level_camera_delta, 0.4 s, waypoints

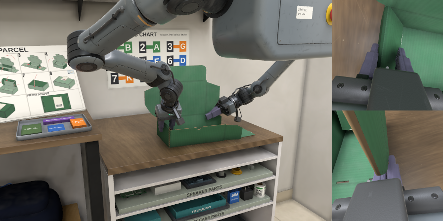R 187 348 1237, -88 38 -28, -33 -7 94, 6. L -4 355 1097, -10 84 54, 96 -7 29, 35. Base. Camera 414, 0 25 97, 100 1 0

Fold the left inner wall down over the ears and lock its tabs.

R497500498500499500494 L496506499499499502490
